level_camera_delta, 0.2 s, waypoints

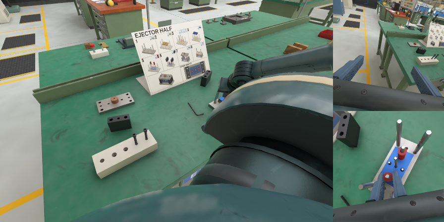R 275 426 527, 14 85 51, 96 0 -27, 18. L -450 233 -187, -19 32 93, 98 0 20, 110. Base. Head -46 45. Camera 498, 0 71 71, 100 0 0

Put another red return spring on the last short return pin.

R500501500500500500515 L500500500 B500500500
